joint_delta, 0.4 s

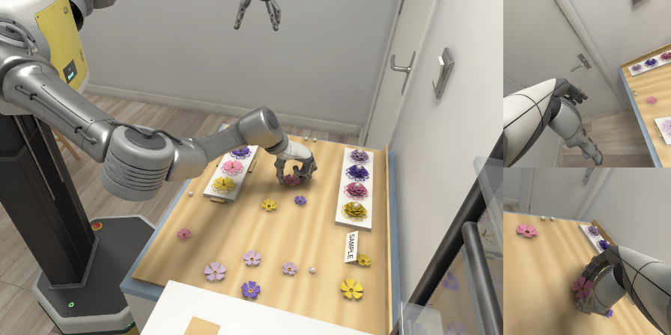R joints 61 54 -82 100 37 -49 69, 716 -206 39, 1 1 -100, 98 19 1, 44, tips 13 18 134, 26 78 136, 7 79 135, -11 43 70. L joints 74 62 -53 123 63 -91 73, 643 189 335, 0 0 -100, -100 0 0, 104, tips 9 10 133, 25 -112 135, 6 -113 135, -11 -113 131. Torso joints 739. Base. Camera 524 -952 702, 8 77 -64, 100 -9 1

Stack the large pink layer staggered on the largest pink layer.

R501516520637457322657497t500502500i500499500m500500500r500500500 B500500500
